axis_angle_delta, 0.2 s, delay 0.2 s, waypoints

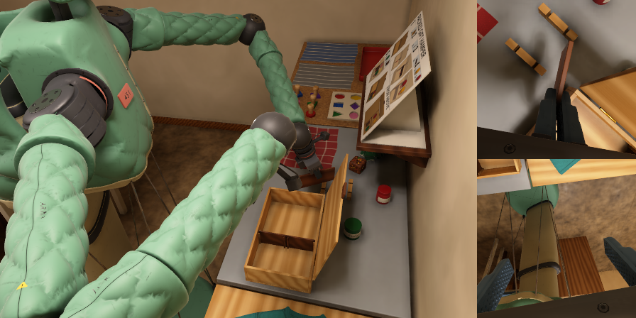R 419 -348 499, -41 11 -90, -22 -98 -1, 110. L 702 69 150, 36 6 -93, 17 -98 1, 4. Base. Camera 451 -941 1129, -2 76 -65, 99 -6 -10

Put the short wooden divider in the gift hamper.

right position: 0.1 0.0 0.0
left position: -6.5 -7.1 1.1; rotation: 0.03 -0.03 1.00 22.7; gripper: 0.0
base: 0.0 0.0 0.0
